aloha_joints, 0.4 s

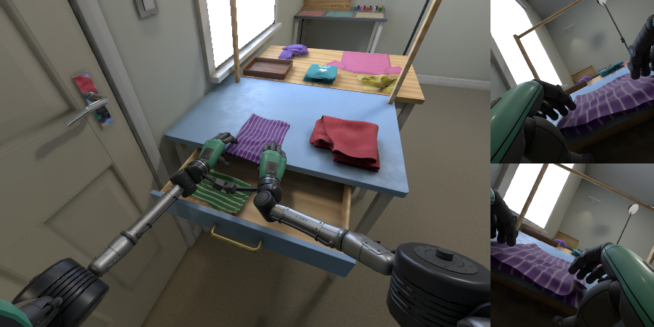R joints 62 -3 -92 48 -42 -53 128, 676 106 777, 74 20 -64, 67 -9 74, 61, tips 15 9 124, 21 85 125, 4 85 125, -13 85 122, -28 87 110. L joints 29 25 -21 69 -26 8 65, 693 224 776, 70 -30 -65, -66 5 -75, 62, tips 15 -8 125, 21 -85 125, 4 -85 125, -13 -85 121, -27 -87 109. Torso joints 222. Base. Head 14 36. Camera 150 22 1276, 69 20 -69, 24 -97 -4
[0.503, 0.443, -0.375, 1.197, -0.448, 0.145, 1.128, 0.64, 0.015, -0.008, 0.125, 0.021, -0.085, 0.125, 0.004, -0.085, 0.125, -0.013, -0.085, 0.121, -0.027, -0.087, 0.109, 1.085, -0.049, -1.608, 0.846, -0.731, -0.933, 2.229, 0.63, 0.015, 0.009, 0.124, 0.021, 0.085, 0.125, 0.004, 0.085, 0.125, -0.013, 0.085, 0.122, -0.028, 0.087, 0.110, 0.222, 0.000, 0.000, 0.000, 0.248, 0.621]

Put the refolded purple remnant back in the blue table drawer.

[0.519, 0.449, -0.390, 1.194, -0.443, 0.136, 1.138, 0.52, 0.015, -0.013, 0.125, 0.021, -0.077, 0.125, 0.004, -0.077, 0.125, -0.013, -0.077, 0.121, -0.027, -0.080, 0.109, 1.093, -0.050, -1.601, 0.843, -0.726, -0.924, 2.222, 0.48, 0.015, 0.015, 0.124, 0.021, 0.076, 0.125, 0.004, 0.077, 0.125, -0.013, 0.078, 0.122, -0.028, 0.081, 0.109, 0.222, 0.000, 0.000, 0.000, 0.248, 0.621]
